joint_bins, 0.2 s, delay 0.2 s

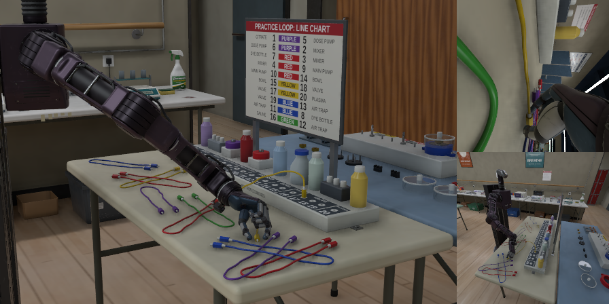R joints 59 45 -104 66 9 -70 69, 534 -444 8, -12 -76 -64, 96 -26 13, 13, tips 8 22 104, 13 58 105, 5 37 62, -9 34 56, -18 32 50. Torso joints 647. Base. Camera 129 -1753 526, 24 94 -22, 97 -25 0

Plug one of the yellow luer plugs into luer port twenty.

128 128 128 128 128 128 128 21 126 129 128 128 128 128 128 128 128 128 128 128 128 128 128 128 128 128 128
